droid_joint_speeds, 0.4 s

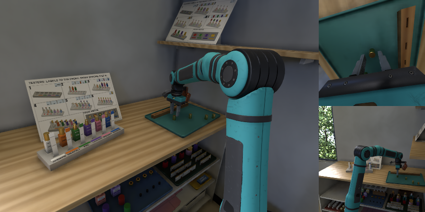R joints 8 11 98 0 71 58, 748 -99 53, 0 0 -100, 91 41 0, 36. Camera -93 339 488, 86 -34 -38, -35 -94 5

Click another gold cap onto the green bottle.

[0.00, 0.02, 0.04, 0.00, -0.06, 0.00, 0.75]
